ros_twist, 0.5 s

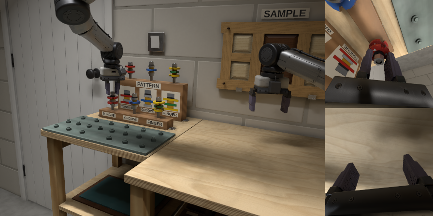R 250 -99 129, 0 0 -100, 0 -100 0, 94. L 480 490 119, 0 0 -100, -48 88 0, 28. Base. Camera -631 189 325, 97 7 -24, 8 -100 3

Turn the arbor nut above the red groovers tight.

right_twist: {linear: {x: 0.000, y: 0.000, z: 0.000}, angular: {x: 0.00, y: 0.00, z: 0.00}}
right_gripper: {position: 0.094}
left_twist: {linear: {x: 0.000, y: 0.001, z: 0.000}, angular: {x: 0.00, y: 0.00, z: 1.66}}
left_gripper: {position: 0.028}
cmd_vel: {linear: {x: 0.000, y: 0.000}, angular: {z: 0.000}}
